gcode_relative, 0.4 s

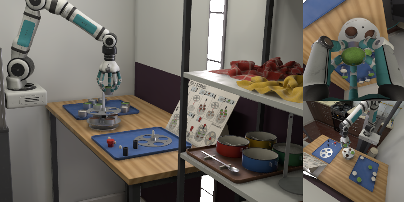R 472 -176 228, -1 7 -100, -16 98 7, 51, tips 0 -34 146, 32 -11 146, 20 27 146, -20 27 146, -32 -10 146. Base. Camera -348 -2232 707, 45 86 -24, 89 -46 2

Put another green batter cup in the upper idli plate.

G91 G1 X1.5 Y-5.6 Z-54.0 A0.0 B0.0 C0.0 S36.0
